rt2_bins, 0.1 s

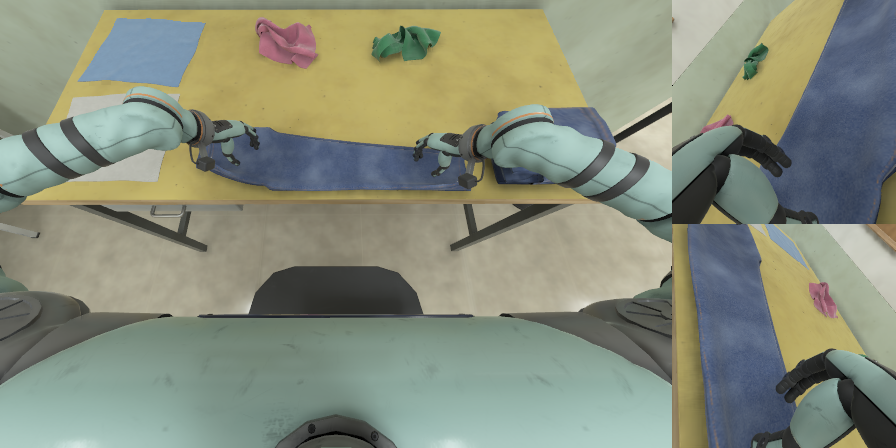R 429 -215 867, 0 0 -100, 80 60 0, 42, tips 13 12 104, 18 66 105, 4 67 105. L 461 218 867, -1 0 -100, -80 60 1, 47, tips 13 -9 104, 18 -69 105, 3 -69 105. Base. Head 0 63. Camera 125 0 1325, 32 0 -95, 0 -100 0

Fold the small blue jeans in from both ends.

0 129 121 130 128 128 141 121 128 128 128 128 128 128 128 128 128 132 136 130 128 128 114 105 128 128 128 128 128 128 128 128 128 128 128 128 128 128
